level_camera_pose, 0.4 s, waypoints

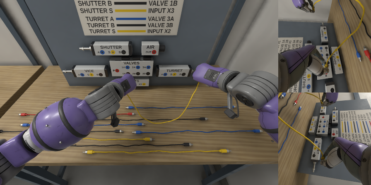R 255 316 406, 36 58 73, -84 -13 52, 1, tips 15 36 124, 16 58 126, 7 45 63, -10 43 55. L -76 359 404, -38 58 72, -83 12 -55, 1, tips 15 -34 124, 17 -57 126, 7 -45 62, -10 -43 56. Base. Head 0 45. Camera 526, 0 70 71, 100 0 0
R564579352536558573416487552001t500500500i500500500m500500500r500500500 L481590351462558572417512445001t500500500i500500500m500500500r500500500 B500500500 E500500

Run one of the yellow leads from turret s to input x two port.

R553579360511557582405483524000t502516495i502484494 L490594359488557581405517474000t502484495i502516494
